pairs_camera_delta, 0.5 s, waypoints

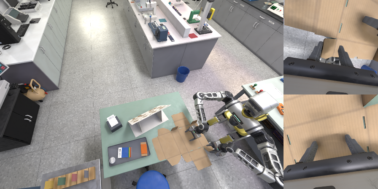R 463 409 1192, -36 61 71, -30 -79 53, 80. L 616 490 1094, -31 41 86, -30 -90 32, 45. Base. Camera 1241, -1 -55 -83

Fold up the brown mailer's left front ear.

R: position x=+1 y=+7 z=+11 rotation rx=+0.2 ry=+0.9 rz=-0.3 grip=+1 | L: position x=-18 y=-57 z=+15 rotation rx=+1.8 ry=-0.3 rz=+0.1 grip=-10 | base forward=+0 left=+0 turn_left=+0.0
